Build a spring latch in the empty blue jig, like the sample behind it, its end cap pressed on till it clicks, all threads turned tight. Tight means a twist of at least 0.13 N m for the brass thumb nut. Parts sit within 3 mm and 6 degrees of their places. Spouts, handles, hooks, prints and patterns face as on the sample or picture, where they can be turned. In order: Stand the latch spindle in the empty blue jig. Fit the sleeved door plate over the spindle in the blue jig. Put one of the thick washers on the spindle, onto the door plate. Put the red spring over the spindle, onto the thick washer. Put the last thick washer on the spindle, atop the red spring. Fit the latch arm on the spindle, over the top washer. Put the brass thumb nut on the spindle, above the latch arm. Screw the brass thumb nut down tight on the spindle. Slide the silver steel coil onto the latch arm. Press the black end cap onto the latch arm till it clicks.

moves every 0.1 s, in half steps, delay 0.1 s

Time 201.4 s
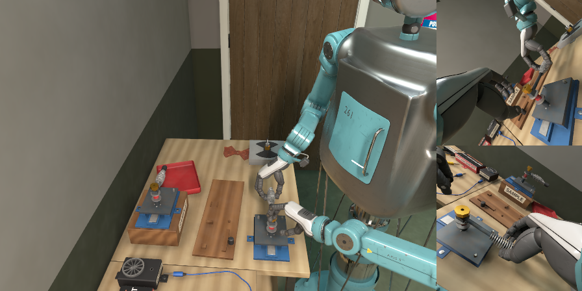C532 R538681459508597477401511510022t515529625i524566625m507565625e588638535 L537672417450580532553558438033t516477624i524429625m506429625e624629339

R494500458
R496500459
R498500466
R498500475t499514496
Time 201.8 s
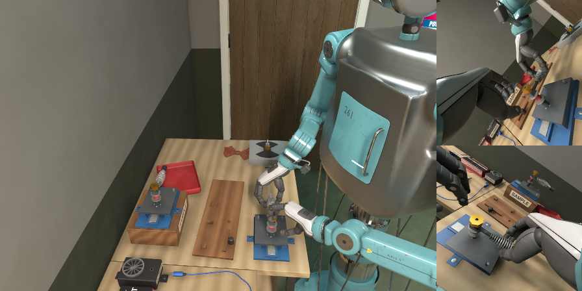C532 R537681450508597477401510509022t515529625i524566625m507565625e587642526 L537672417450580532553558438033t516477624i524429625m506429625e624629339

R498500487
hold
hold
hold
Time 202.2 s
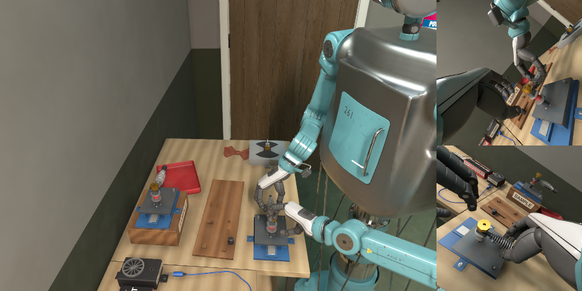C532 R536681447508597477401510509022t514529625i524566625m507566625e586643523 L537672417450580532553558438033t516477624i524429625m506429625e624629339

hold
Rt500507499i500497500m500496499
Rt500499500i500499500m500499500
Ri500501500m500501500
Rt500499500i500502500m500502500
Rt500499500i500503500m500503500
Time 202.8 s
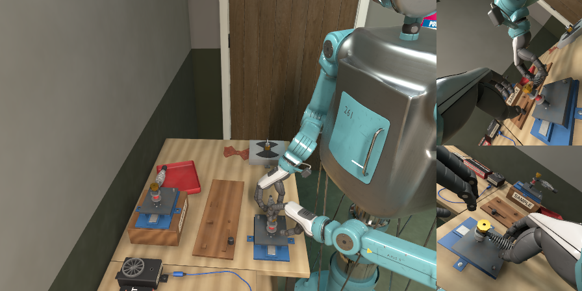C532 R536681447508597477401510509026t514527625i524567625m507567626e586643523 L537672417450580532553558438033t516477624i524429625m506429625e624629339

Rt500498500i500503500m500503500
Rt500493500i500506500m500506500
Ri500504500
hold
Rt501498499
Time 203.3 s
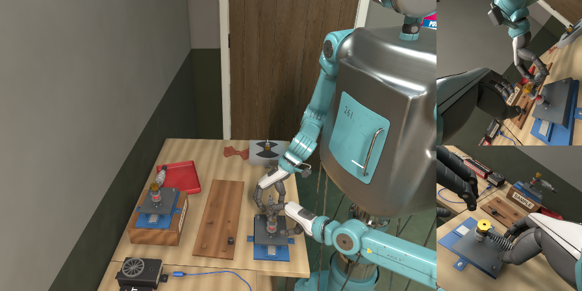C532 R536681447508597477401510509037t514521625i524573625m507573626e586643523 L537672417450580532553558438033t516477624i524429625m506429625e624629339

hold
hold
R500490500
R500470500
R497456497500496500500
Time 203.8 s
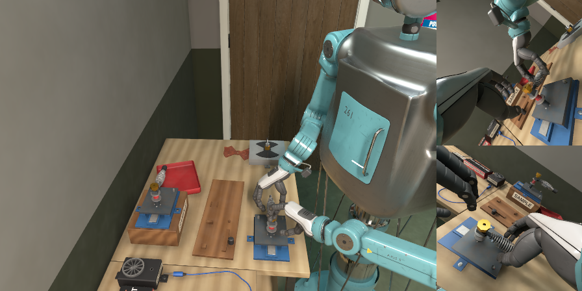C532 R536680447508597477401510509038t515520624i524573625m507574626e586643523 L537672417450580532553558438033t516477624i524429625m506429625e624629339

R494452495502490504500
R487462491503482508500
R481482486505474512500e461492508
R475496483507468517500
